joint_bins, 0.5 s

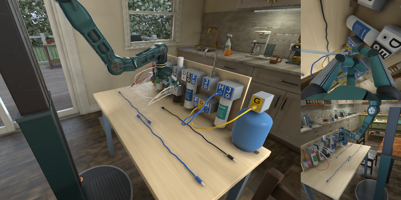R joints 6 23 86 -1 -107 15, 596 -77 226, 63 -24 -74, 69 -26 67, 21, tips 0 29 107, 10 6 151, -14 8 153. Torso joints 839. Base. Camera 7 -735 579, 47 75 -46, 85 -53 0

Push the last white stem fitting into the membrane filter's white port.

129 154 114 130 114 69 33 128 128 128 128 128 128 128 128 128 128 128 128 128
